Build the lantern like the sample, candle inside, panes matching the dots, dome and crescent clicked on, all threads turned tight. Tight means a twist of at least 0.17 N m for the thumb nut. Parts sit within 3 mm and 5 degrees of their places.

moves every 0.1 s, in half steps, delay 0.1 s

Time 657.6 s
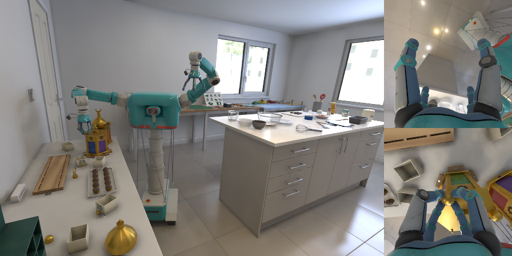C515 R323599563500600501541499591023t500481623i519500624m500518623r482500623e285539624 L504523587500600501400500495126t500573623i573500623m500427623r427500623e541502640

R500466502500502500500t500490500i511500500m500510500r490500500
R500460502t500486500i515500500m500515500r485500500
R500464502
R498474502t500494500
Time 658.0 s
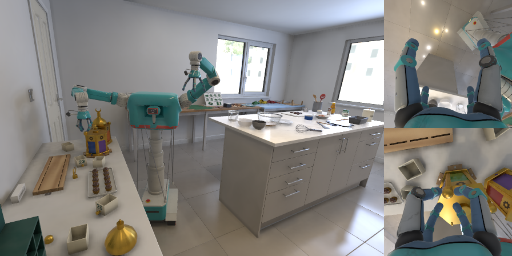C515 R324592563501600500542499591044t500470623i529500623m500528623r472500623e285537625 L504523587500600501400500495126t500573623i573500623m500427623r427500623e541502640

R498484500
hold
hold
hold
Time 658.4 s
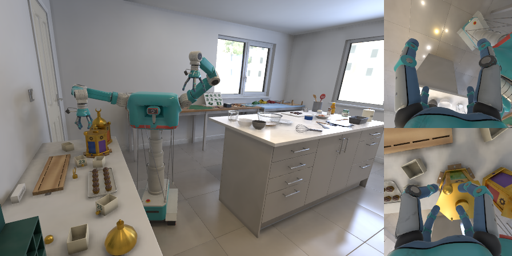C515 R323589563500600500542499591053t500467623i534500623m500533623r466500623e285537625 L504523587500600501400500495126t500573623i573500623m500427623r427500623e541502640

B503500504
R500498502 B510500516
B520501534
R503500495 L504500497 B529502549
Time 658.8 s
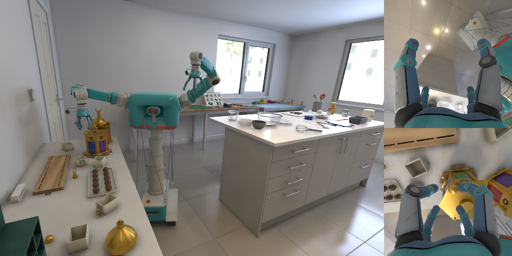C515 R328589555501600500538500592053t500467623i534500623m500534623r466500623e288537614 L508522587500600501400500491126t500573623i573500623m500427623r427500623e543502640

Rt500499500 B536502559
R502498498 B541504564
R502498500 L500498500 B541505561
B538507551
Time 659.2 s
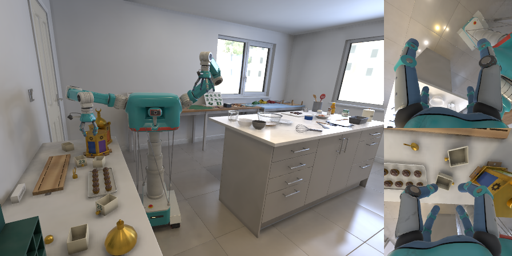C515 R358589520500600501518499598054t500466623i534500623m500534623r466500623e305537570 L526523590500600501405500470126t500573623i573500623m500427623r427500623e549502650

B532508534
L496496503 B524510514
R492496503 L494496501 B513511497
hold
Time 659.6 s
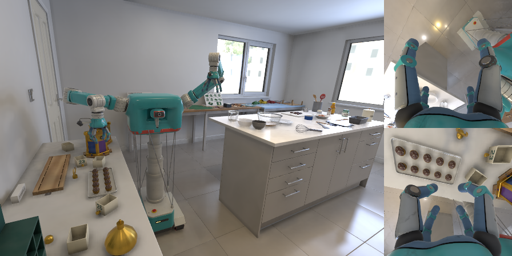C515 R376590502500600501507499600054t500466623i534500623m500534623r466500623e318537547 L536523590499600501408500460126t500573623i573500623m500427623r427500623e551502653

R493494509
hold
hold
hold
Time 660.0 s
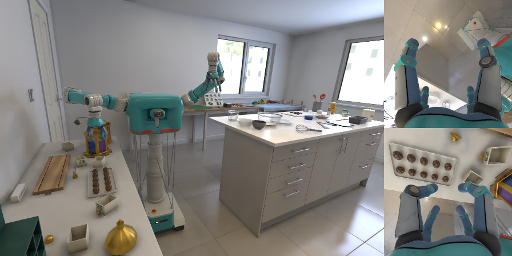C515 R373589504500600501509499600054t500466623i534500623m500534623r466500623e316537550 L535523588500600501408500462126t500573623i573500623m500427623r427500623e551502650

hold
L499496504
hold
hold
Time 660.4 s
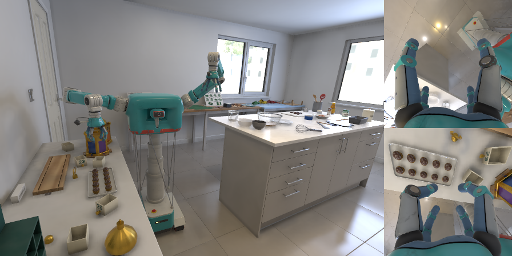C515 R372589505500600501509499600054t500466623i534500623m500534623r466500623e316537550 L535523588500600501408500462126t500573623i573500623m500427623r427500623e551502650

hold
B502500501
B510500505
B520500511
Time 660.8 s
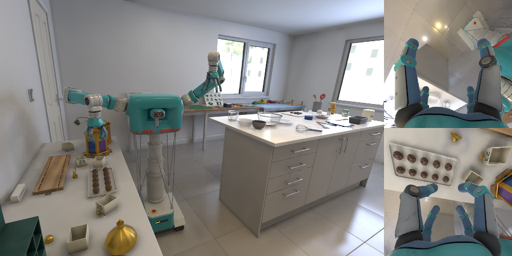C515 R374589503500600500508500600054t500466623i534500623m500534623r466500623e317537547 L535522588500600501408500461126t500573623i573500623m500427623r427500623e552502650

B529500513
B539500513
B547500518
B554501522
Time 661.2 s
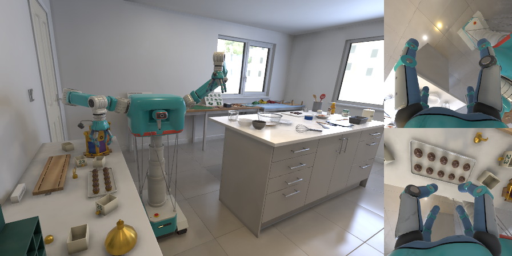C515 R389589484500600500502499600054t500466623i534500623m500534623r466500623e330537525 L545522579500600501410500455126t500573623i573500623m500427623r427500623e558502642

L504500499 B560502526
R504498497 B564502527
B565503526
B565503524
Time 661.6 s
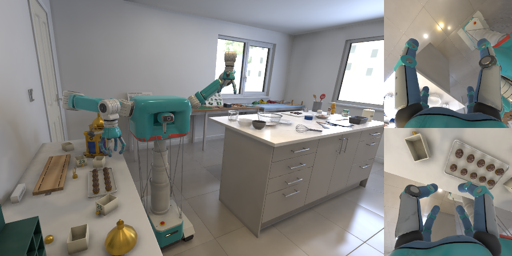C515 R419589455500600501491499600054t500466623i534500623m500534623r466500623e355537490 L563523567500600501416500446126t500573623i573500623m500427623r427500623e569502631

R500498502 B563504520
B560504516
R496498503 L498496500 B555505512
R496496503 B548505507
